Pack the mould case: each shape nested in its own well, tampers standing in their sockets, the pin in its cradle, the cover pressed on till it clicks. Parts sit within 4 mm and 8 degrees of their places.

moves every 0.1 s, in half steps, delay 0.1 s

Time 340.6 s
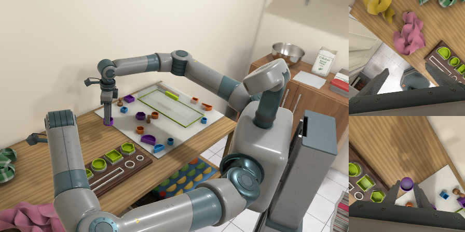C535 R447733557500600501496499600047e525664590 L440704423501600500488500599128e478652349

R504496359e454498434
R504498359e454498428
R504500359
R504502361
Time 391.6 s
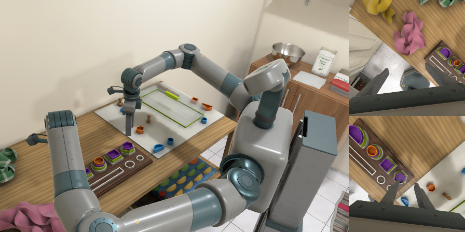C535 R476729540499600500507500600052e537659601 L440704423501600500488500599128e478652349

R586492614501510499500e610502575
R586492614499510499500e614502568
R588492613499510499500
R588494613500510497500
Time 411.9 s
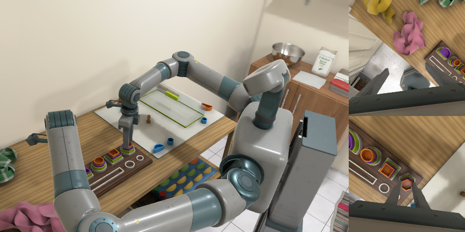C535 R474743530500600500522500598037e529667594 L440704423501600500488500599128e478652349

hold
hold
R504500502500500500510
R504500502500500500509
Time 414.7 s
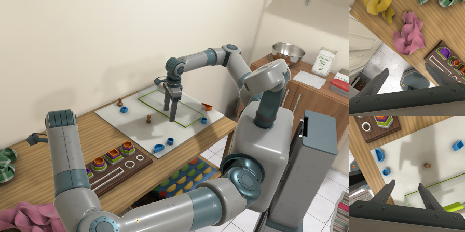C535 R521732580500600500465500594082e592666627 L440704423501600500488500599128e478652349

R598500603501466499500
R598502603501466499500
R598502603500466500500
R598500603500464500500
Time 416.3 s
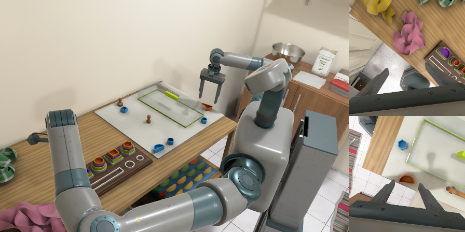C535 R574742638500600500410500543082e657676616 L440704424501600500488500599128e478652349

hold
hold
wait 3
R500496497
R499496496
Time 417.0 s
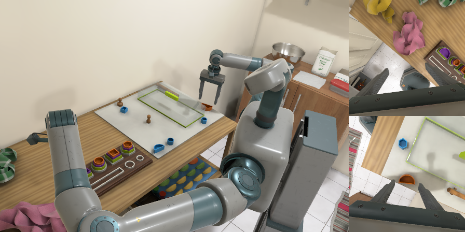C535 R575743638500600500409500542082e657676616 L440704424501600500488500599128e478652349

hold
R500498497
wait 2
R503510497
R503520497
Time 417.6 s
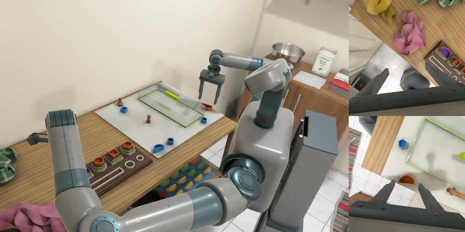C535 R574743637500600500409500542082e657676616 L440704424501600500488500599128e478652349

R503530497
R501530499
R501528499
R500522497
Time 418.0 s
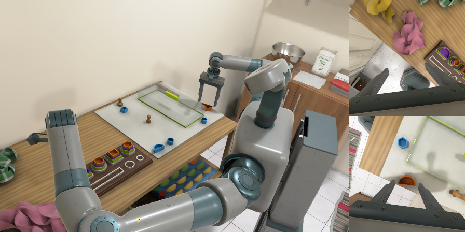C535 R574747637500600500409500542082e657676616 L440704424501600500488500599128e478652349

R501514499
R501508499
R501504499
hold
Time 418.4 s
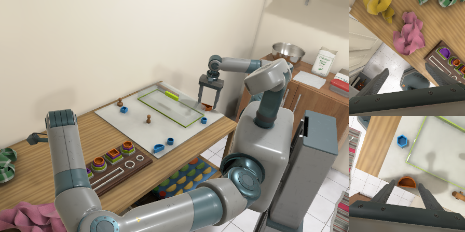C535 R574750637500600500409500542082e657676616 L440704424501600500488500599128e478652349

hold
R501498499500500500460
R501498499500500500460
R501496499500500500460
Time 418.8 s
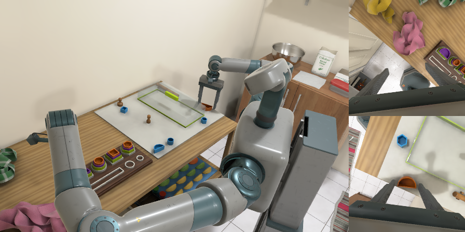C535 R574751637500600500409500542078e657676616 L440704424501600500488500599128e478652349

R500496497500500500490
R500496497501500501490
R500498497501500501490
hold
hold
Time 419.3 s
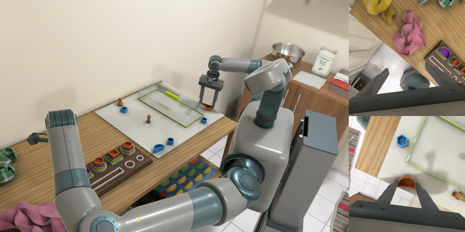C535 R574751637500600500409500542065e657676616 L440704424501600500488500599128e478652349

R501498499
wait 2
R501470499500506500500
R500438497500510500500
R495402491500518500500
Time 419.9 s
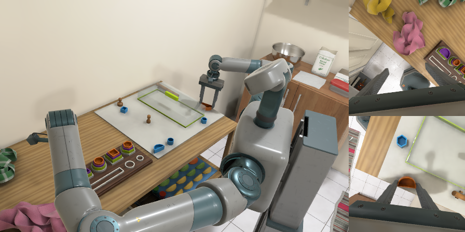C535 R574749637499600500410499543065e657676616 L440704424501600500488500599128e478652349

R489382483500526500500
R477378470499530499500
R463386455499532499500
R446410438499532499500
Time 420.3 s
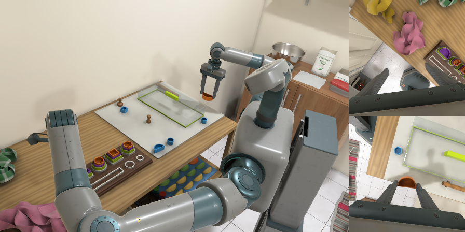C535 R572730634499600500417499556065e656675617 L440704424501600500488500599128e478652349

R433438420500532497500
R420466407499530499500
R414486400500530500500
R409500396499532501500
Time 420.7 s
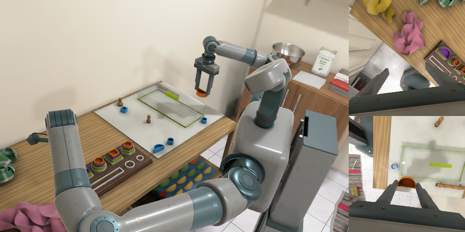C535 R560720621500600501429500571065e644672622 L440704424501600500488500599128e478652349

R410504393499532501500e392478525
R410504393499532501500e385472521
R408504394499532501500
R409504396499532501500
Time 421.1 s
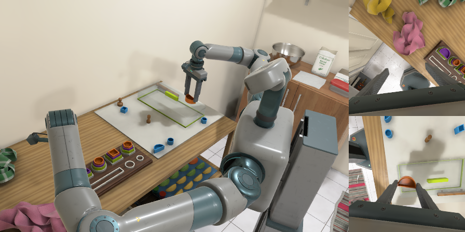C535 R544721604500600501444500583065e627669627 L440704424501600500488500599128e478652349

R409504396499532501500
R409506396499532501500
R408506394499532501500
R408504394499532501500e355480481
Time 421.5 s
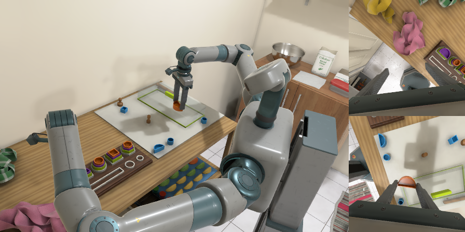C535 R528722586500600501460499592065e604664628 L440704424501600500488500599128e478652349

R408504394499532501500e358476472
R409504396499532501500
R409504396499530501500
R409504396499530501500
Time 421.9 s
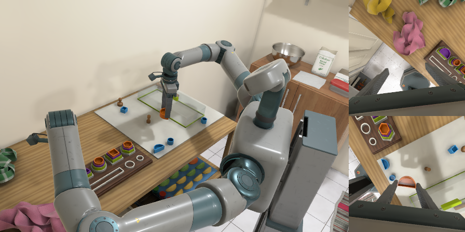C535 R512723568500600500479500598065e579661624 L440704423501600500488500599128e478652349

R409506396499532501500
R409506396500532503500
R409506396500532503500e377488426
R409506396500532503500
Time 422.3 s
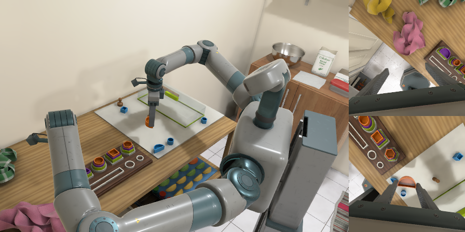C535 R496724551500600500497500600065e556659614 L440704423501600500488500599128e478652349

R409506396499532501500
R409506396499532501500
R411506397499530501500
R411506397500530503500
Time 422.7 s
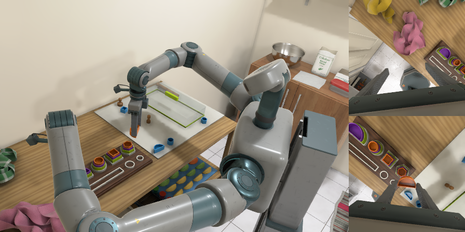C535 R480725533501600500516500599065e536657600 L440704423501600500488500599128e478652349

R411508397500530503500e411500394
R409508399500532503500e417500389
R409510399500532503500e422502383
R409512399500532503500
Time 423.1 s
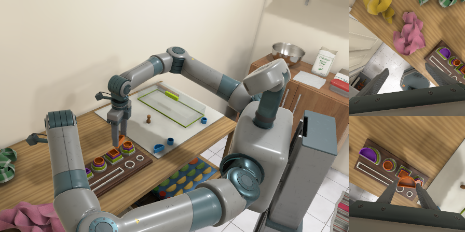C535 R464727515501600500534499594065e521657582 L440704423501600500488500599128e478652349

R409512399500532503500
R411514400500532503500
R411516400500532503500
R415520404500530503500
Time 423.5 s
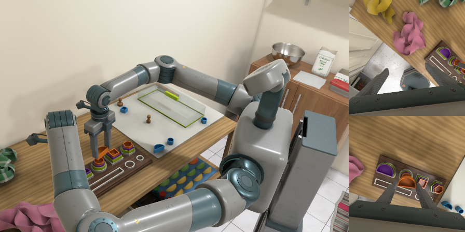C535 R448730498501600500552499586065e509659561 L440704423501600500488500599128e478652349

R419524412498530504500e463524362
R437528430498526504500
R455530452498522504500
R477522475500514503500
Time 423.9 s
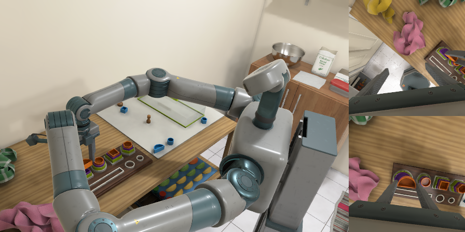C535 R435734483501600500566499576065e502663538 L440704423501600500488500599128e478652349

hold
hold
hold
hold
hold
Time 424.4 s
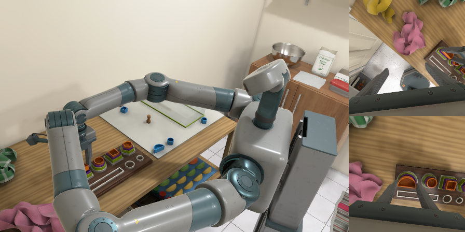C535 R433737481500600500569500572065e501665533 L440704423501600500488500599128e478652349

hold
R504498504
hold
hold
hold
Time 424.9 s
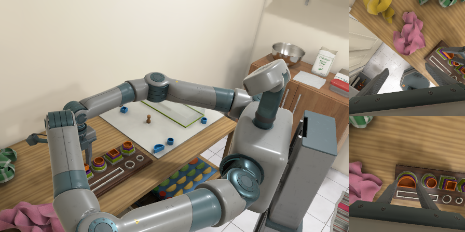C535 R433737481500600500569500573065e501665533 L440704423501600500488500599128e478652349

hold
R506500500
R506504500
R506508500
R504512502
R504514502
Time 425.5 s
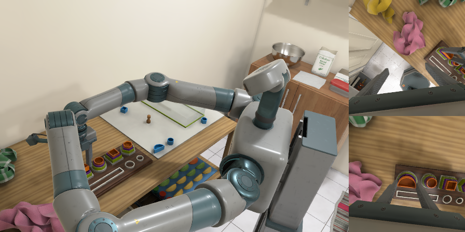C535 R433738481500600500569500573065e501666533 L440704423501600500488500599128e478652349

R504516502
R504516502
R503516500
R503514500
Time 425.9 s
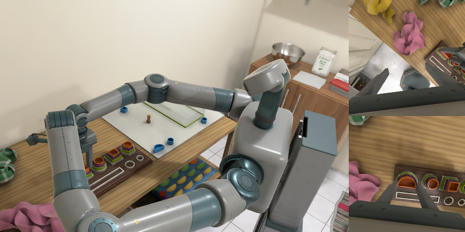C535 R433740481500600500569500573065e501668533 L440704423501600500488500599128e478652349

R503510500
hold
hold
hold
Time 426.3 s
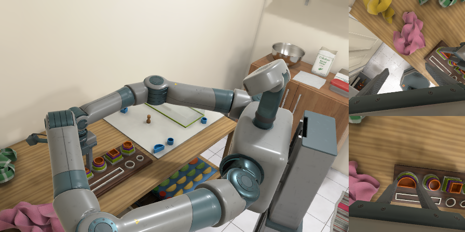C535 R433743481500600500569500573065e501669533 L440704423501600500488500599128e478652349

R504498502500500500510
hold
hold
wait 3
R503474503
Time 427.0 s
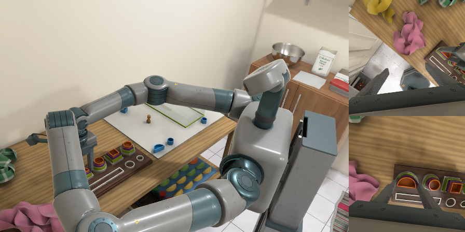C535 R433743481500600500569500573075e501669533 L440704423501600500488500599128e478652349

R508454506
R524444519
R547454535500500500473e512466563
R572468559
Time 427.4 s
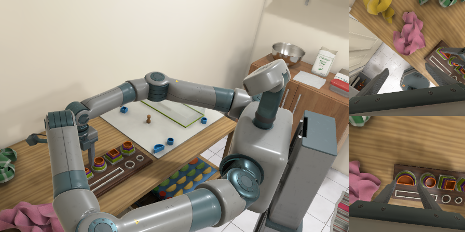C535 R435736483500600500569500573075e501666535 L440704423501600500488500599128e478652349

R591478573
R602490582
R608494585e547490629
R609500586e552492622
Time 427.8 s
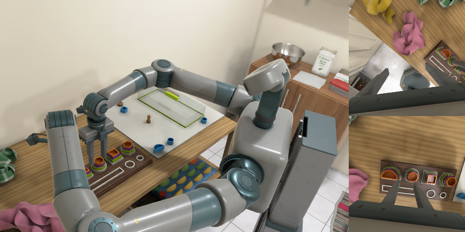C535 R449733494499600500569500573048e506661555 L440704423501600500488500599128e478652349

R611502588e556492615
R612506586e562498612
R609506586e566502608
R609508586e569500599
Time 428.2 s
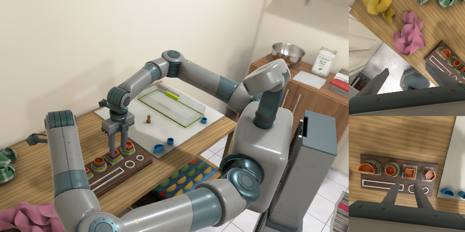C535 R468734509499600500569501573048e516659576 L440704423501600500488500599128e478652349

R609508586
R609510586
R609510586
R609512586
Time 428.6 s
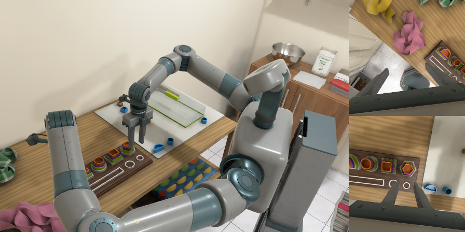C535 R486735523499600500569501573048e529659593 L440704423501600500488500599128e478652349

R609512586
R609514586
R609514586e610510575
R607518584
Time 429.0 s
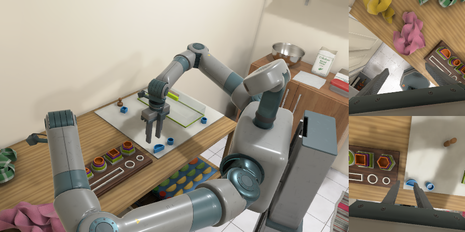C535 R504737538499600500569500573048e546661608 L440704423501600500488500599128e478652349

R598518578
R582522563
R562522548
R537516528
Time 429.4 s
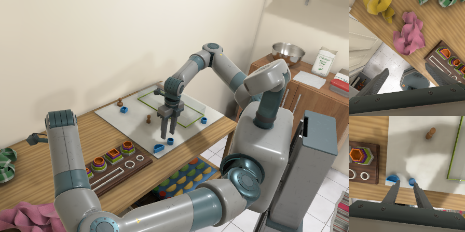C535 R520741550500600500569500573048e565664619 L440704423501600500488500599128e478652349

hold
hold
R503498500
R503498500
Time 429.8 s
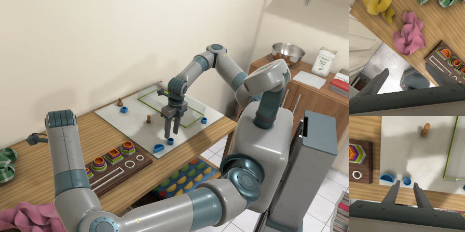C535 R523743553500600500569500573048e571665622 L440704423501600500488500599128e478652349

hold
R503504500
R503516503
R503526503
R503532503
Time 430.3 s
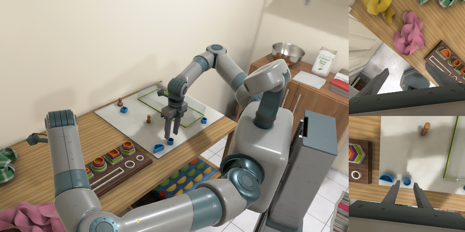C535 R523744553500600500569500573048e571666622 L440704423501600500488500599128e478652349

R504530502
R503526500
R503520500
R501512499
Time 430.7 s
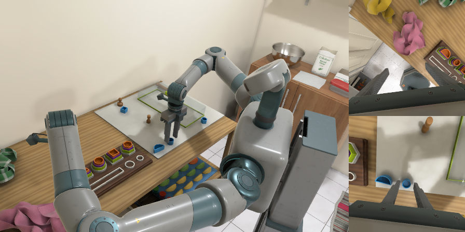C535 R523749553501600500569500573048e571669622 L440704423501600500488500599128e478652349

R501506499
hold
hold
hold
R501498501499500501460
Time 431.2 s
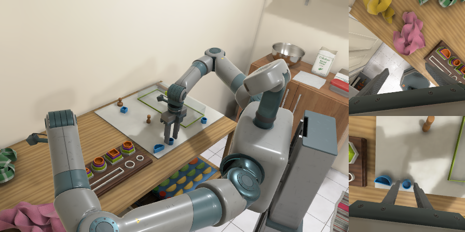C535 R523751553500600500569500573048e571670622 L440704423501600500488500599128e478652349

R501498501499500501460
R503498500500500500460
R503500500501500501490
R501500499501500501490
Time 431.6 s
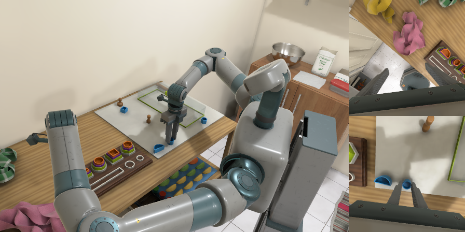C535 R523751553500600500569500573031e571670622 L440704423501600500488500599128e478652349

R501500499500500500490
hold
hold
hold
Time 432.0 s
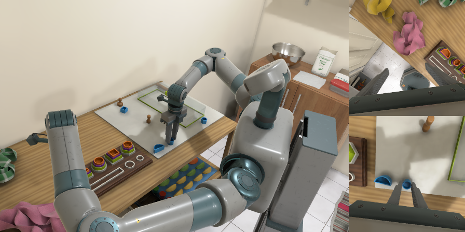C535 R523751553500600500569500573031e571670622 L440704423501600500488500599128e478652349

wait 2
R499476499e494478497
R492452494e489466494
R472432479
R450432462
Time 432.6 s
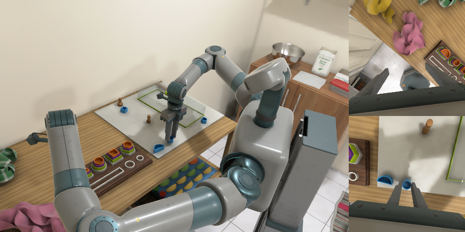C535 R522746553500600500569500573031e570668622 L440704424501600500488500599128e478651349

R424440443
R406452432
R396464425
R393472422
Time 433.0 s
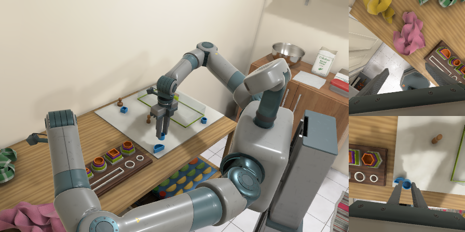C535 R509736544501600500569499573031e557661615 L440704423501600500488500599128e478652349

R393478422e395484421
R395484421e402488420
R392486421e405488411
R392488421
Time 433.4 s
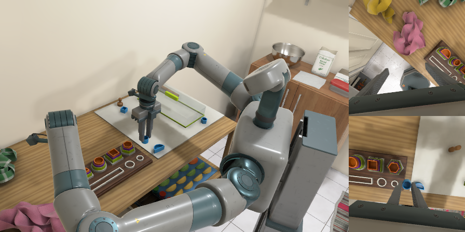C535 R490733530501600500569499573031e539658602 L440704423501600500488500599128e478652349

R390490422
R390492422
R390494422
R392496424
